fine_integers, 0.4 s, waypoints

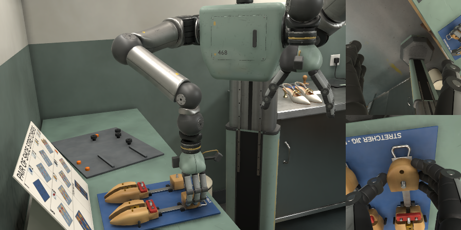R 490 -32 898, 1 0 -100, 73 68 0, 49, tips 0 -35 145, 23 21 147, 0 32 146, -23 31 146. L 498 257 1207, 0 0 -100, 0 -100 0, 126, tips 0 76 145, 23 -74 147, 0 -74 147, -23 -74 147. Base. Camera 1325 354 1429, -85 -45 -29, -45 89 -4
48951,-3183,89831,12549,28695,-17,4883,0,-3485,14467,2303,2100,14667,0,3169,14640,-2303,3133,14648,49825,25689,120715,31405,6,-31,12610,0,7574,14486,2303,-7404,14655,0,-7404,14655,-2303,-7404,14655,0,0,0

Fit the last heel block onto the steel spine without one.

48951,-3183,90431,12545,28698,-32,5298,0,-3789,14471,2303,2534,14677,0,3585,14644,-2303,3542,14651,49802,25755,120777,31414,6,-16,12610,0,7574,14486,2303,-7404,14655,0,-7404,14655,-2303,-7404,14655,8,8,4
